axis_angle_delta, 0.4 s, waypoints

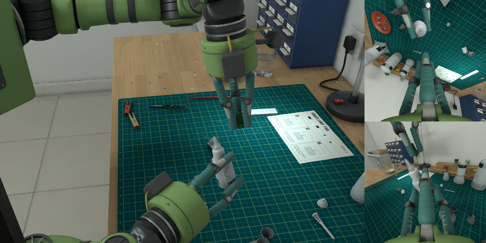R 561 194 191, 11 99 6, 88 -13 45, 42. L 546 252 257, 24 -1 -97, -96 -12 -24, 15. Camera 791 -223 623, -50 65 -57, 80 61 -1

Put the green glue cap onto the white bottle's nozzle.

right position: 0.0 0.0 0.1; rotation: -0.12 -0.13 0.98 0.5; gripper: 3.8
left position: -2.4 -5.4 2.2; rotation: -0.14 -0.98 0.16 7.4; gripper: 0.0
